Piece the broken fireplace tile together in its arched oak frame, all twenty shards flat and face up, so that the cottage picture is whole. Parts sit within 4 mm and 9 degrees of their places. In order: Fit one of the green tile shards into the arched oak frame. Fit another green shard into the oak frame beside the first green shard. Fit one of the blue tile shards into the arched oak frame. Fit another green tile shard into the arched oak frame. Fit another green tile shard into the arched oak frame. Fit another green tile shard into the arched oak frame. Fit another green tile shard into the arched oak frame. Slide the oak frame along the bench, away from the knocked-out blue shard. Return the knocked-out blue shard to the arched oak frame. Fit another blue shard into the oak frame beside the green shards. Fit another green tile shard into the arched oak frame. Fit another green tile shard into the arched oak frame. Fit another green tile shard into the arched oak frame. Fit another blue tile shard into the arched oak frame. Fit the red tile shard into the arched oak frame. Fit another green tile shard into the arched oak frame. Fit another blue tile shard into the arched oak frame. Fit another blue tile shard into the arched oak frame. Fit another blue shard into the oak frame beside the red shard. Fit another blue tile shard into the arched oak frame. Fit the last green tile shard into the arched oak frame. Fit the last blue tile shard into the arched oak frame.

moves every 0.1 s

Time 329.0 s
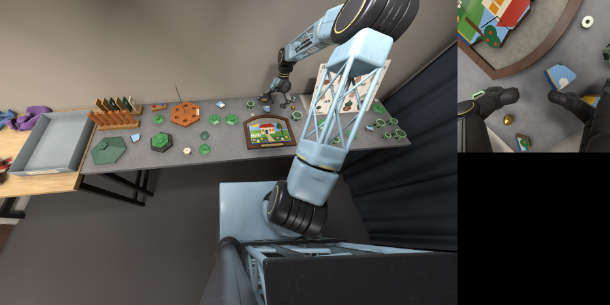C563 R576684431503597477430519569046t500465658i530622659m500533661r470625657e580543358 E498563

hold
hold
R497508501
R493516501
R494519501
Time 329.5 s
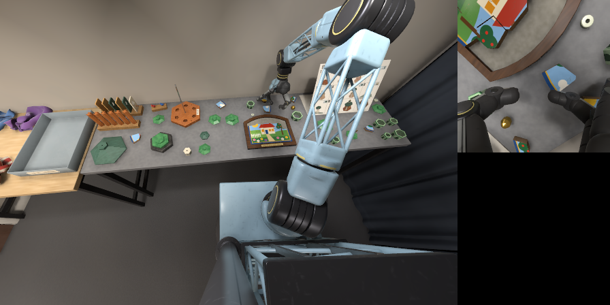C563 R575687432503597477430519569046t500465658i530622659m500533661r470625657e580545360 E498563

R497515500
R500511500
R500510499
R501508499
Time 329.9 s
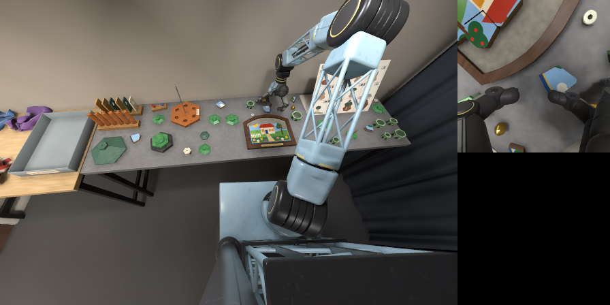C563 R574691432502598479430516569046t500465658i530622659m500533661r470627654e580547361 E498563

R504506498
R511505497r500496503
R519504495r500495504
R526503493r500493506
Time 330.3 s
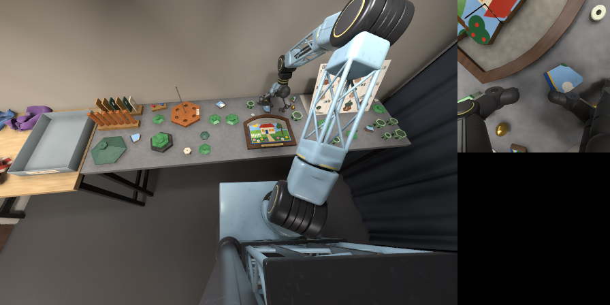C563 R578692431502598480429516569046t500465658i530622659m500533661r470631650e583547360 E498563

R529502492r500494505
R530503491r500494505
R531503491r500494505
R531503491r500494506
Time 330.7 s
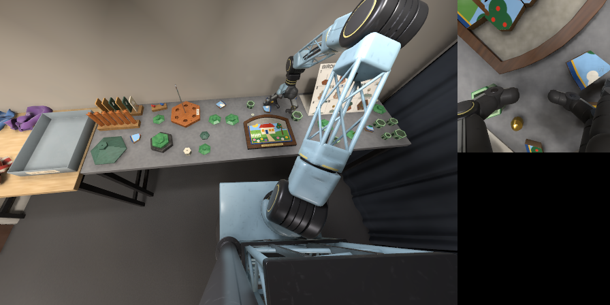C563 R589692428502598480429515569046t500465658i530622659m500533661r470628653e588546357 E498563

R531503491r500493506
R528503491r500492507
R525503492
R518503494r500491508
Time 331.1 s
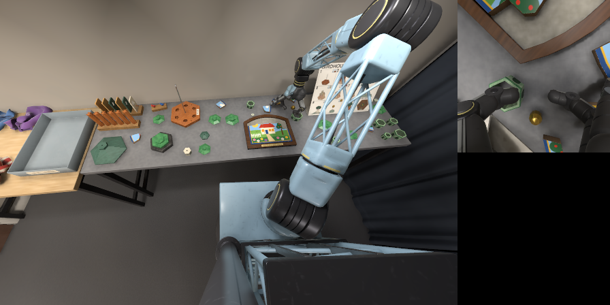C563 R600692426502598480429515569046t500465658i530622659m500533661r470629653e593546355 E498563

R511503496r500490509
R506500497r500490510
R503497498r500489510
R502492499r500487512e498499501
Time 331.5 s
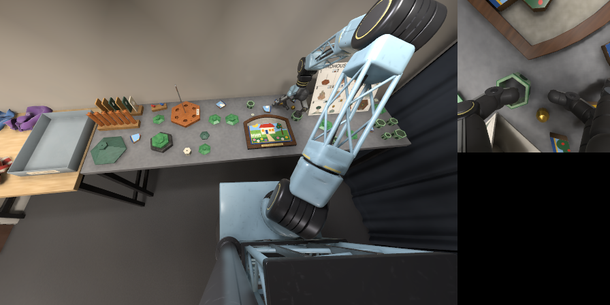C563 R602691425502598479429516569046t500465658i530622659m500533661r470627655e594545354 E498563

R501487499r500487511e498497498
R501483499
R499483500r500499500
R499488501r500508494
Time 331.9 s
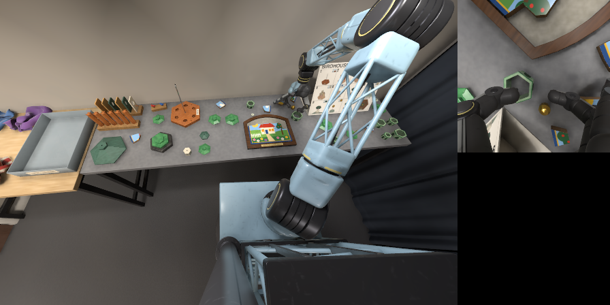C563 R602685425503597478430518569046t500465658i530622659m500533661r470615665e593543352 E498563

Rr500509492
Rr500507494
hold
hold
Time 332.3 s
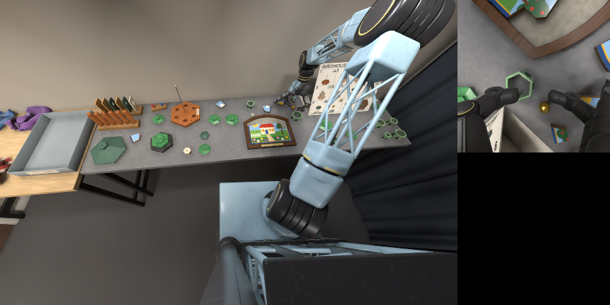C563 R602684425503597477430519569046t500465658i530622659m500533661r470624657e592543352 E498563

R502500499
R503500499
R504500500
R503500500
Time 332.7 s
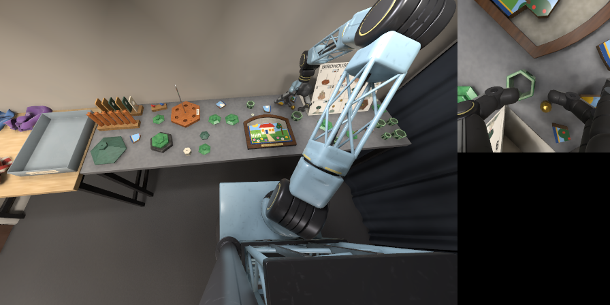C563 R604684425503597477430519569046t500465658i530622659m500533661r470624657e593543352 E498563

R502500500
hold
hold
hold
R500508500
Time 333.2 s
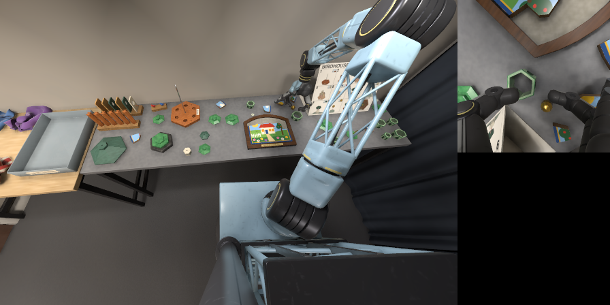C563 R604684425503597477430519569046t500465658i530622659m500533661r470624657e593543352 E498563

R500516500
R500519500
R500515500
R499511499
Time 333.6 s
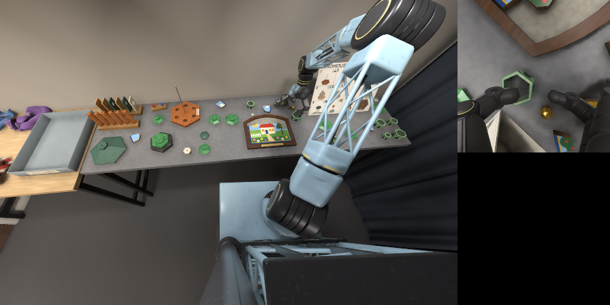C563 R604690425503597477430518569046t500465658i530622659m500533661r470626656e594546355 E498563

R499509499
R498508495
R497506489
R496504481r500497503
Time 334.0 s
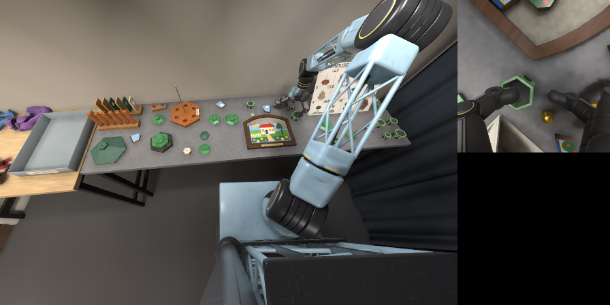C563 R603692422502598480430516570046t500465658i530622659m500533661r470630651e595545353 E498563

R496503476r500496504
R497502477
R498501482r500493507
R499499490r500492508
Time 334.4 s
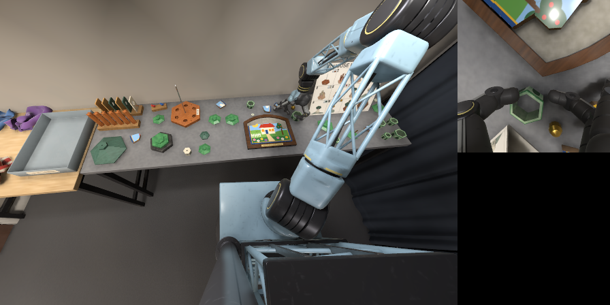C563 R602692415502598479430516570046t500465658i530622659m500533661r470632650e594541350 E498563

R499495495r500491509
R500490498r500489510
R500486499r500488511
R500483500
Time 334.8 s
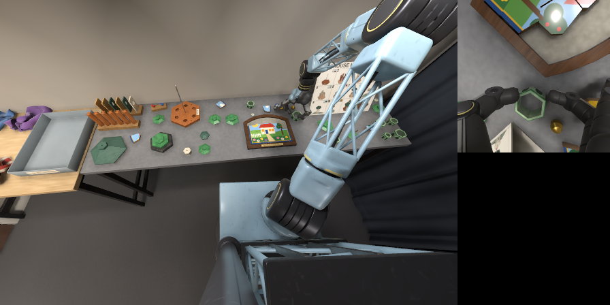C563 R602687414503597478430518569046t500465658i530622659m500533661r470620661e593539348 E498563

R499483501r500501499
R500488501r500505496
Rr500506495
hold
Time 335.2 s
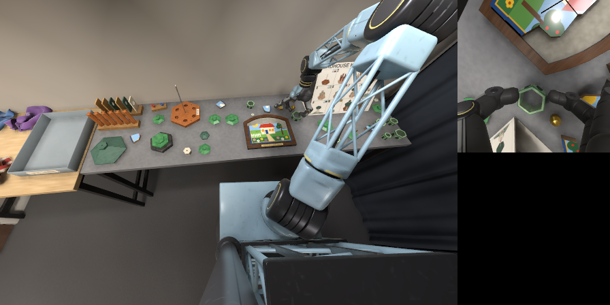C563 R602683414503597477430519569046t500465658i530622659m500533661r470624657e592537346 E498563

hold
R500497499
R500494499
R500491500
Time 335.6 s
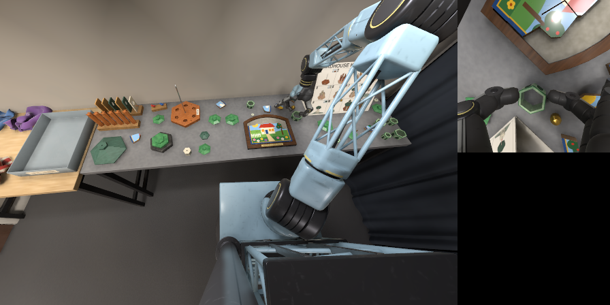C563 R602682414503597477430519569046t500465658i530622659m500533661r470625657e592536346 E498563

R499490501t500497502m500502501
R498493503502499500500t500495505m500505505
R495499507505497500500t500496505
R488506518510494501500
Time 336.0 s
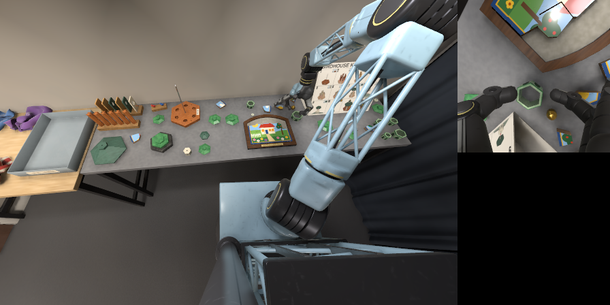C563 R601680416504598482428516568055t500460662i530622659m500538665r470625657e591534344 E498563

R481511531514491502500
R476514540517490503500
R473516544518489504500
R474516542518489505500
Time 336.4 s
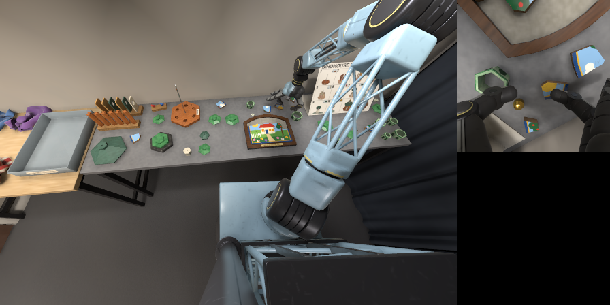C563 R591686433500600504418498558055t500460663i530622659m500539665r470625657e591536346 E498563

R477514537517490505500
R485509526514493504500
R491504515509495503500
hold
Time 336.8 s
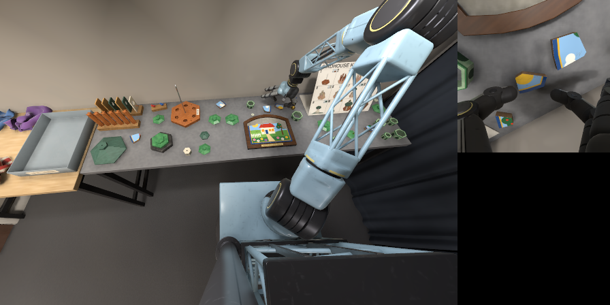C563 R585689443494598519414486549055t500460663i530622659m500539665r470625657e595540348 E498563

hold
R500500500501500500500
hold
hold
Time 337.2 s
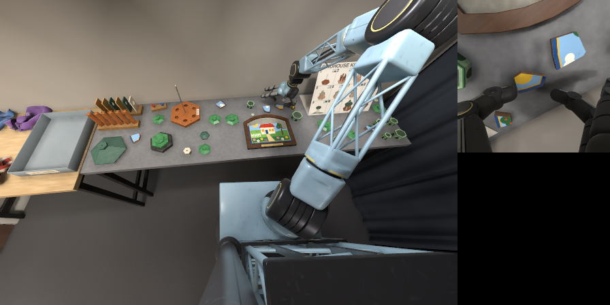C563 R585689443494598520414485548055t500460663i530622659m500539665r470625657e595540348 E498563

R500507499
R500513498
R500516499500499500500
R500514500
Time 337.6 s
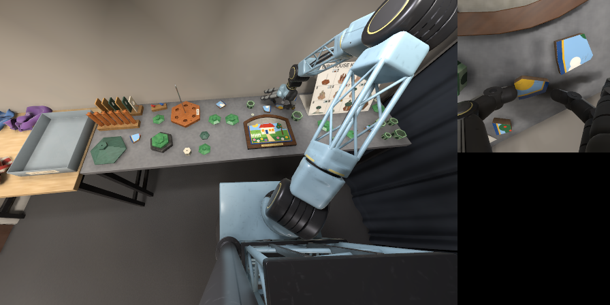C563 R585694442494598520413485548055t500460663i530622659m500539665r470625657e596542349 E498563

R500511499
R500508500
R499505500
Rt500501498i500502498m500498497
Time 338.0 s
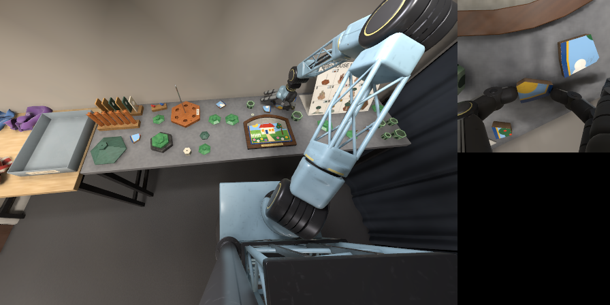C563 R585696442495598520413486548054t500462661i530622659m500538665r470625657e595543351 E498563

Rt500504497m500494495
Rt500508497m500491495
Rt500499502m500499500
Rt500500502i500502499m500498501r500498501
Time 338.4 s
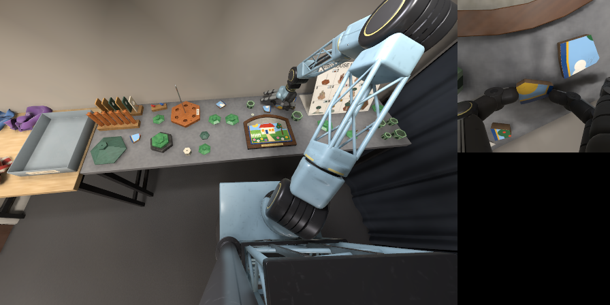C563 R585697442494598520413485548049t500463660i530621660m500535662r470625657e596543351 E498563

Rt500501502i500497502m500496501r500494505
Rt500502500i500494505m500496499r500492507
R500500500t500503499i500492506r500494505
R500497500i500492506r500496503
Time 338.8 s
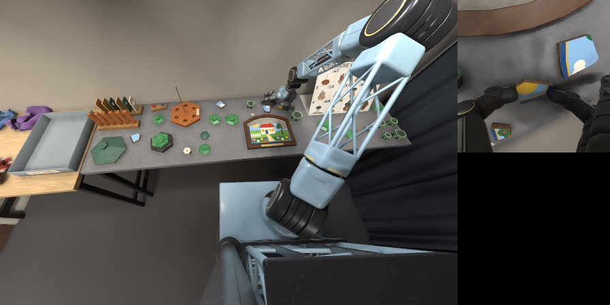C563 R585696442494598520413485548048t500463660i530615665m500534662r470615665e596543351 E498563

R500492500i500493505r500496502
R500488500t500503498i500493505r500497502
R500486500i500494504r500497502
R500487500r500494504e503494493
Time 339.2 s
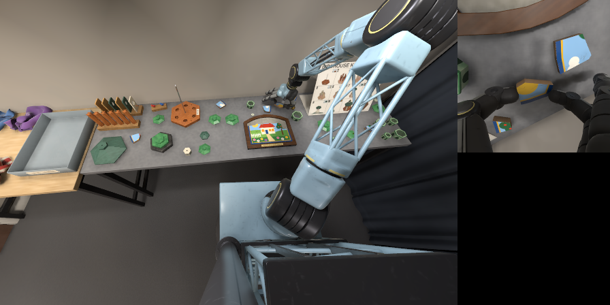C563 R585692442494598520413485547047t500464659i530607671m500535662r470610668e595541349 E498563

R500491500r500495503
hold
Ri500498501r500498501
Rr500497501
R500499500
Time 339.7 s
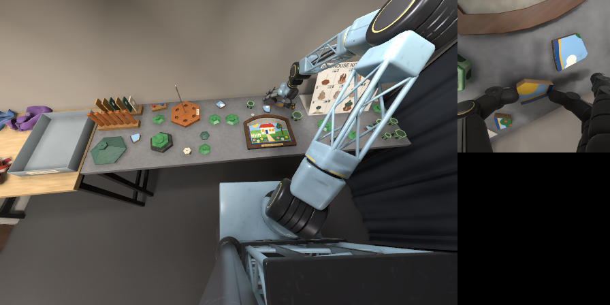C563 R585691442494598520413485548047t500464659i530604672m500535662r470604672e596540348 E498563

R500496500i500498501r500497502
R500493500r500497502
R500490500
R499489499
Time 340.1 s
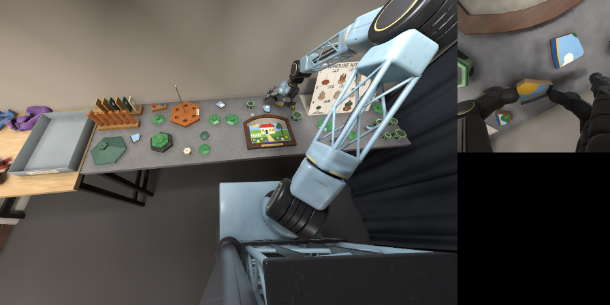C563 R585688442494598520413485548047t500464659i530603673m500535662r470601674e596539347 E498563

R497490497500498500500i500498501r500499500
R492491493500495501500
R481494485500489501500
R468495475501484502500
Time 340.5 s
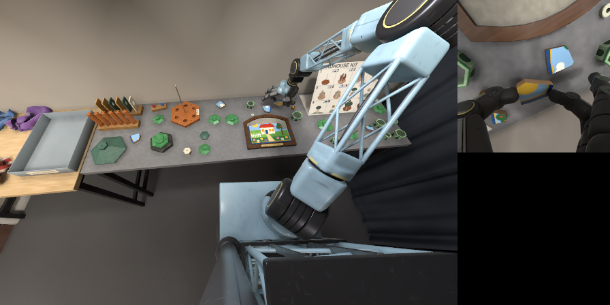C563 R579684438491598520409484538047t500464659i530601673m500535662r470600674e596536343 E498563

R457497468501481502500
R453498463500481502500
R450500462500480502500
R450502462500480502500
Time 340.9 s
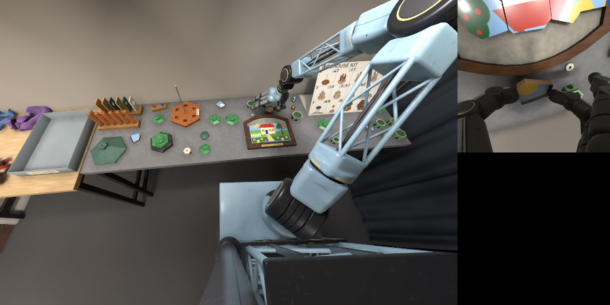C563 R560684423484597517402482511047t500464659i530601673m500535662r470600674e596531338 E498563

R451503462499479503500
R451505462499480503500
R455507465499480503500
R460508470499481502500
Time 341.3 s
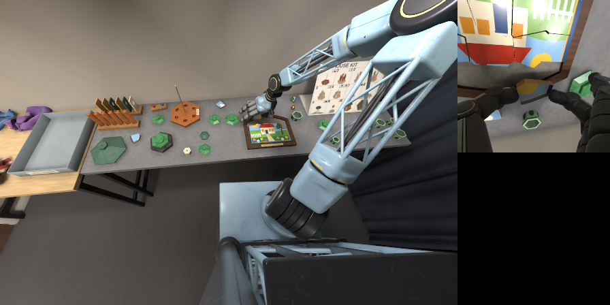C563 R541686408478597511404480483047t500464659i530601673m500535662r470600674e595530337 E498563

R473509480499486502500
R485508489499492501500
R495505496499497501500
hold
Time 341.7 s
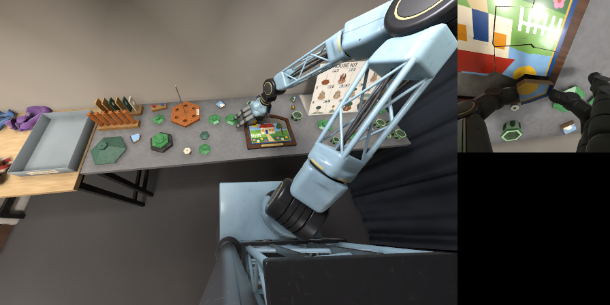C563 R535689404476597508406478473047t500464659i530601673m500535662r470600674e595532340 E498563

hold
hold
R499502500
R499504501
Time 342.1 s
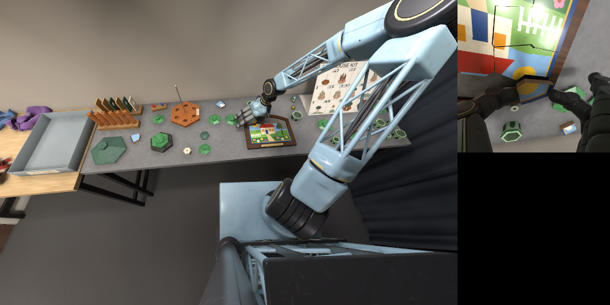C563 R535690404475597508406478473047t500464659i530601673m500535662r470600674e595533340 E498563

R499505501
R500505500
R500505499
R501504499
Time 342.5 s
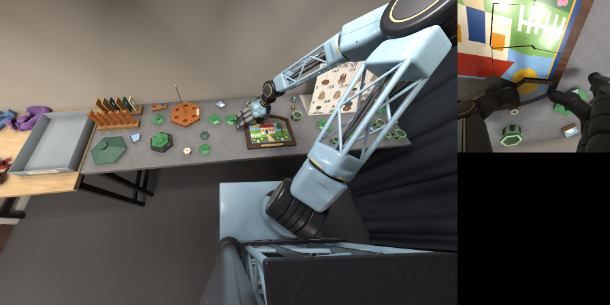C563 R535692404475597508406478473047t500464659i530601673m500535662r470600674e595534342 E498563

R501504499
R501504500
R500504500
hold
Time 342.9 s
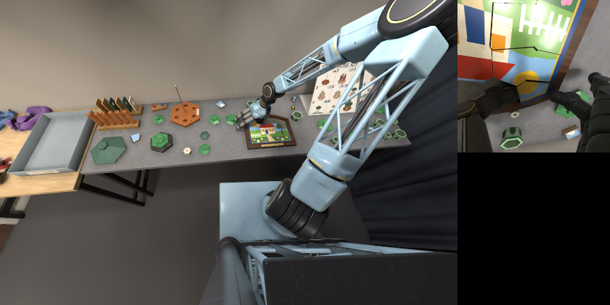C563 R535694404475597508406478473047t500464659i530601673m500535662r470600674e595535342 E498563

R500500499
hold
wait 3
R500500501t500501500i500499500m500497499
Rm500499500
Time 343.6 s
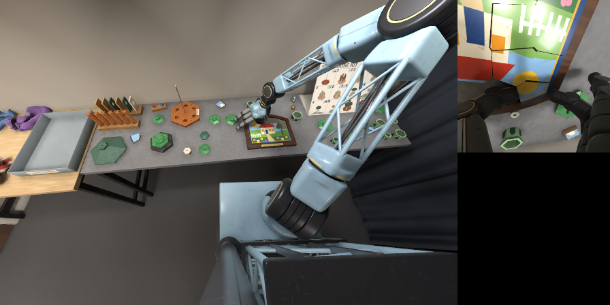C563 R535693404475597508406478473047t500464659i530601674m500535662r470600674e595535343 E498563

Rt500500501i500501500m500500501
Rt500499501i500501500m500501501
Rt500499502m500501502
Rt500498503m500502503
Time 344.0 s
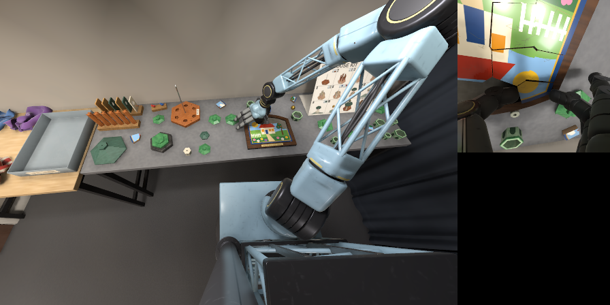C563 R535693404475597508406478473049t500464660i530602673m500536663r470600674e595535343 E498563

Rm500501502
Rt500498502
Rt500498501
hold
Rt500497500
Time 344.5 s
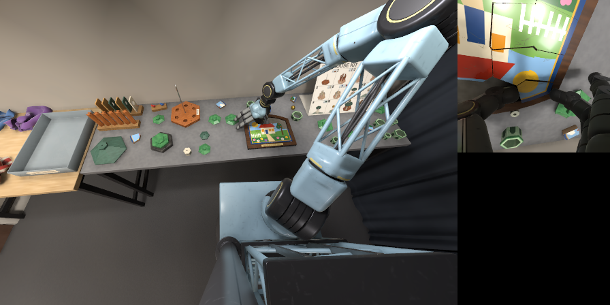C563 R535693404476597508406478473050t500464661i530602674m500537665r470600674e595534343 E498563

hold
hold
R500498500t500497500
R501494500t500498500
R501487500t500498502i500504498r500504498
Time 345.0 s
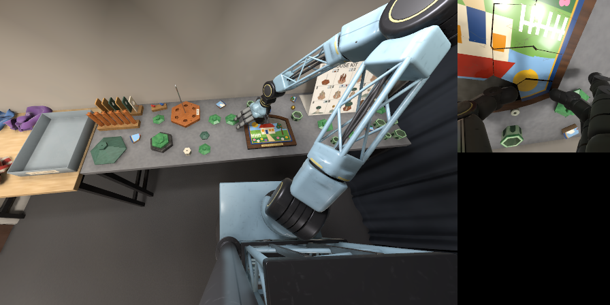C563 R535692404475597508406478474052t500462661i530602673m500537665r470600674e595534342 E498563

R500482500i500513491m500501500r500514492
R499481500t500499502i500514491r500516490
R499485500t500501498i500519486m500499497r500520486
R496487499t500502498i500512490m500498499r500513490
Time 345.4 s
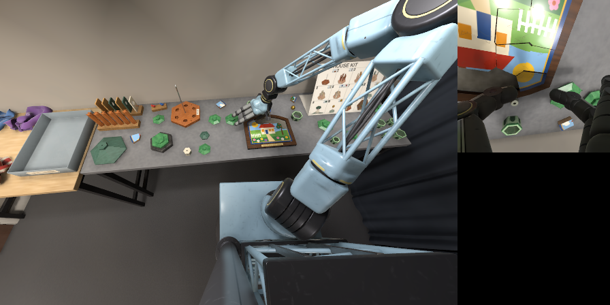C563 R535685404475597508406478473052t500461662i530620661m500536664r470620661e596531337 E498563

R491489496t500507497i500503497m500491498r500503497
R477489490t500501500i500502498m500499500r500503498
R461490485t500504499i500502498m500493497r500498502
R446491480t500507499i500501500m500488495r500493506
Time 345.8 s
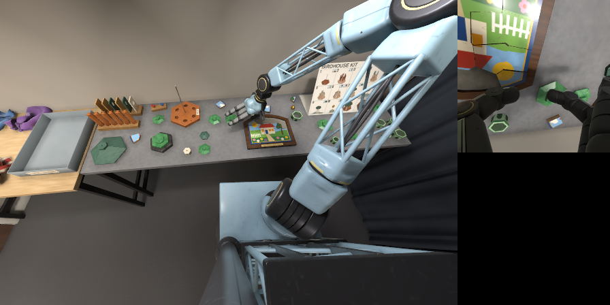C563 R523680399475597508406478474042t500465660i530619662m500530662r470622659e590526335 E498563

R438491478t500509498i500496503m500486494r500492506
R436492477t500496500i500505496m500508500r500504496
R436493479i500508493e459491504
R438494481i500507494m500513503e462495505
